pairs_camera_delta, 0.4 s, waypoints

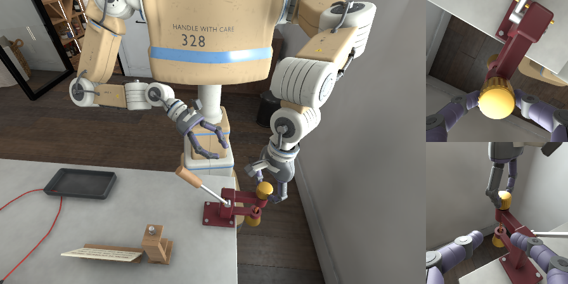R 18 22 547, 74 68 -4, -55 57 -61, 32, tips 0 -25 146, 0 24 147. L 140 128 512, -4 71 70, -46 -64 62, 31, tips 0 24 145, 0 -23 146. Base. Camera 619, 4 -71 -70

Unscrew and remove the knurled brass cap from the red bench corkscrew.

R: position x=+0 y=+0 z=+0 grip=+1 thumb thumb_x=+0 thumb_y=+0 thumb_z=+0 index index_x=+0 index_y=+0 index_z=+0 | L: position x=+0 y=-2 z=-2 rotation rx=+0.4 ry=-6.3 rz=-6.3 grip=-15 thumb thumb_x=+0 thumb_y=-17 thumb_z=-6 index index_x=+0 index_y=+25 index_z=-10 | base forward=+0 left=+0 turn_left=+0.0
